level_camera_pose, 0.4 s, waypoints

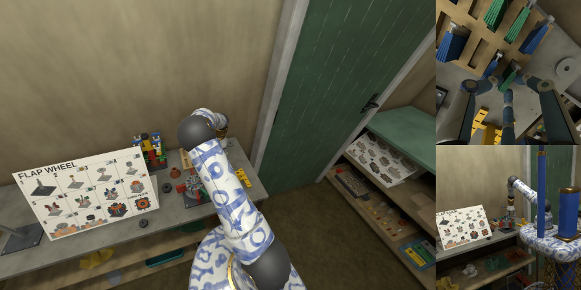R -1 694 616, -5 99 14, 93 -1 37, 23, tips 0 -19 147, 17 10 147, -17 10 146. Base. Camera 747, 0 72 70, 100 0 0
R500673404495599514593499537023t500500500i500500500m500500500 B500500500

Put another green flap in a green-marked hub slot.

R500674404495599514593499537000t500518492i479487488m521488488
